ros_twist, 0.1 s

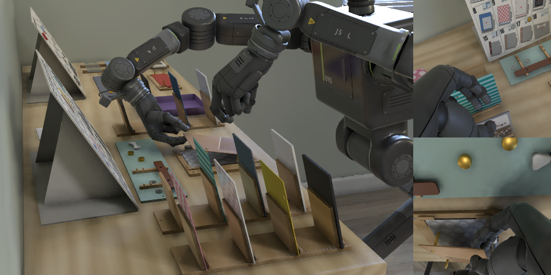R 484 -55 55, -76 64 -15, -1 -24 -97, 10, tips 15 33 124, 23 56 126, 7 60 124, -10 42 58, -22 40 52. L 458 266 202, -23 -35 -91, -97 -2 25, 23, tips 15 -28 124, 24 -66 126, 6 -67 125, -10 -40 66, -21 -39 60. Base. Camera 825 1295 531, -27 -90 -33, -96 29 0

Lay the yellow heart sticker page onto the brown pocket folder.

right_twist: {linear: {x: 0.038, y: -0.009, z: 0.157}, angular: {x: 0.00, y: -0.27, z: 0.04}}
right_gripper: {position: 0.027}
right_thumb: {thumb_x: 0.000, thumb_y: 0.013, thumb_z: 0.004}
right_index: {index_x: 0.001, index_y: -0.012, index_z: 0.005}
right_middle: {middle_x: 0.000, middle_y: 0.000, middle_z: 0.000}
right_ring: {ring_x: 0.000, ring_y: 0.002, ring_z: 0.019}
right_little: {little_x: -0.004, little_y: 0.002, little_z: 0.012}
left_twist: {linear: {x: 0.009, y: 0.266, z: -0.025}, angular: {x: 0.03, y: -0.13, z: 0.00}}
left_gripper: {position: 0.026}
left_thumb: {thumb_x: 0.000, thumb_y: 0.000, thumb_z: 0.000}
left_index: {index_x: 0.000, index_y: 0.000, index_z: 0.000}
left_middle: {middle_x: 0.000, middle_y: 0.000, middle_z: 0.000}
left_ring: {ring_x: 0.000, ring_y: 0.000, ring_z: 0.000}
left_little: {little_x: 0.000, little_y: 0.000, little_z: 0.000}
cmd_vel: {linear: {x: 0.000, y: 0.000}, angular: {z: 0.00}}
